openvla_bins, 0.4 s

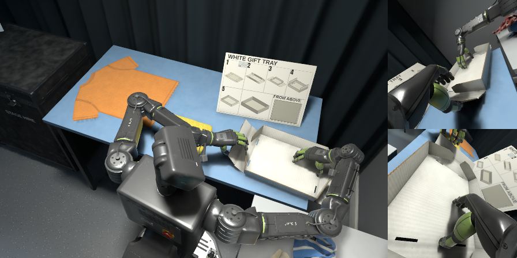R 496 169 1258, -2 61 79, -76 -52 38, 96, tips 16 -9 123, 21 106 124, 4 106 125, -12 107 122, -28 105 102. L 187 92 1228, 52 48 71, -85 41 34, 60, tips 16 -9 124, 21 -84 126, 4 -84 125, -12 -85 122, -28 -87 109. Base. Camera 1892, 1 -63 -78

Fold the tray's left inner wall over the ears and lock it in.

128 128 128 128 128 128 255 128 128 128 128 128 128 128 128 128 128 128 128 128 128 128 147 123 111 127 129 140 122 127 127 128 128 128 128 128 128 128 128 128 128 128 128 128 128 128 128
